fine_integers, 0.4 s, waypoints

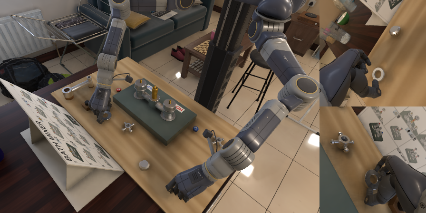R 647 -121 12, 1 0 -100, 87 50 1, 31, tips 15 15 108, 16 79 109, 6 43 67, -9 40 60, -21 39 54. L 661 327 40, 1 -1 -100, -87 50 -1, 27, tips 16 -18 106, 16 -76 108, 6 -44 74, -10 -40 66, -21 -39 59. Base. Camera 938 414 713, -53 -43 -73, -68 73 7
64710,-12050,1211,15650,27164,62,3119,1547,1498,10814,1574,7890,10903,640,4345,6739,-947,3962,5978,-2115,3939,5438,66141,32738,4000,-15731,27112,-202,2685,1649,-1788,10636,1625,-7584,10775,611,-4363,7420,-972,-4004,6639,-2142,-3879,5929,0,0,0

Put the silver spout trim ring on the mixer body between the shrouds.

64677,-12116,1956,15644,27163,76,1636,1561,1870,10795,1635,7443,10805,640,4449,6485,-1046,4136,5791,-2111,4035,5310,66161,32716,3995,-15730,27108,-190,2718,1675,-1750,10632,1633,-7604,10694,613,-4364,7432,-974,-4007,6649,-2122,-3879,5913,2,-9,-4
